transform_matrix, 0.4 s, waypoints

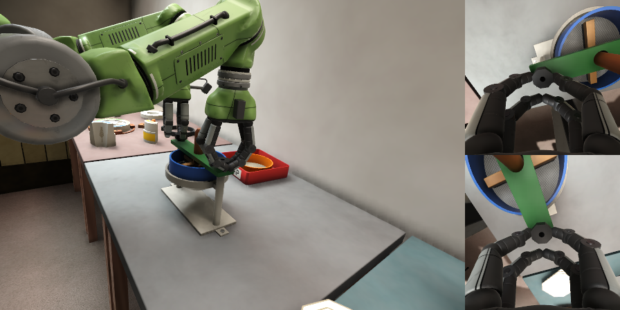R 430 -123 165, 1 0 -100, 96 -28 1, 25, tips 18 -22 146, 18 20 146, -18 6 141, -18 -6 141. L 410 95 167, 0 0 -100, -27 -96 0, 26, tips 18 21 146, 18 -21 147, -18 -6 142, -18 6 142. Base. Camera 161 -502 355, 56 75 -34, 82 -56 11
right matrix: 0.282 0.959 0.006 0.430 0.959 -0.282 0.001 -0.123 0.003 0.005 -1.000 0.165; gripper: 0.025; thumb: 0.018 -0.022 0.146; index: 0.018 0.020 0.146; middle: -0.018 0.006 0.141; ring: -0.018 -0.006 0.141
left matrix: 0.962 -0.274 0.000 0.410 -0.274 -0.962 -0.003 0.095 0.001 0.003 -1.000 0.167; gripper: 0.026; thumb: 0.018 0.021 0.146; index: 0.018 -0.021 0.147; middle: -0.018 -0.006 0.142; ring: -0.018 0.006 0.142
base: 0.000 0.000 0.000

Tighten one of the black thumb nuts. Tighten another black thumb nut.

right matrix: 0.550 0.835 0.005 0.426 0.835 -0.550 -0.001 -0.120 0.002 0.004 -1.000 0.166; gripper: 0.010; thumb: 0.018 -0.007 0.141; index: 0.018 0.001 0.139; middle: -0.018 0.002 0.140; ring: -0.018 -0.002 0.140
left matrix: 0.834 -0.551 0.004 0.413 -0.551 -0.834 -0.002 0.100 0.004 0.000 -1.000 0.168; gripper: 0.011; thumb: 0.018 0.006 0.141; index: 0.018 0.000 0.139; middle: -0.018 -0.001 0.139; ring: -0.018 0.002 0.140
